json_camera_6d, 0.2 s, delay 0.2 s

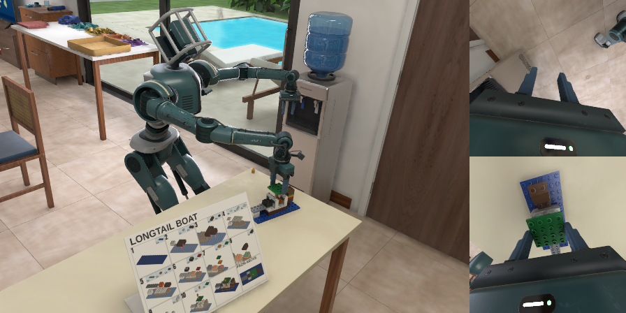R 178 124 1649, -6 88 46, 55 42 -73, 63. L 301 -251 2289, -6 88 46, -99 0 -14, 41. Base. Camera 967, 6 -89 -46
{"right": {"position": [0.178, 0.124, 1.649], "rotation": [0.835, -0.212, 0.508, 0.548, 0.416, -0.726], "gripper": 0.063}, "left": {"position": [0.301, -0.251, 2.289], "rotation": [0.121, 0.469, -0.875, -0.991, 0.001, -0.136], "gripper": 0.041}, "base": [0.000, 0.000, 0.000]}

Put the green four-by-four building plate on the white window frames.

{"right": {"position": [0.176, 0.135, 1.653], "rotation": [0.835, -0.208, 0.510, 0.548, 0.410, -0.729], "gripper": 0.044}, "left": {"position": [0.301, -0.251, 2.289], "rotation": [0.121, 0.469, -0.875, -0.991, 0.000, -0.137], "gripper": 0.041}, "base": [0.000, 0.000, 0.000]}
